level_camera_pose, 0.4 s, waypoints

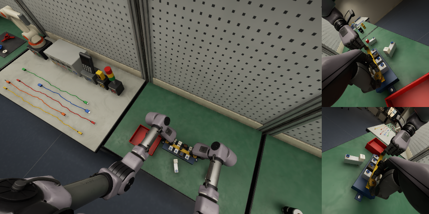R 209 898 117, -1 100 -3, -88 0 47, 9, tips 14 29 124, 22 63 125, 5 43 67, -11 40 59, -27 38 54. L 43 898 204, -1 100 -2, -86 1 51, 9, tips 14 -29 124, 22 -63 125, 5 -43 69, -11 -40 62, -27 -38 56. Base. Camera 1806, 0 90 44, 100 0 0
R552725279499600497412500547009t500500500i500500500m500500500r500500500l500500500 L511725301499600498414501551009t500500500i500500500m500500500r500500500l500500500 B500500500

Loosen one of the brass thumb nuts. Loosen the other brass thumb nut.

R551724279488598516408495461000t503515496i499489497m500500497r500501498l500501498 L510725302503597475406495467000t503488497i499512496m500500496r500499495l500499498
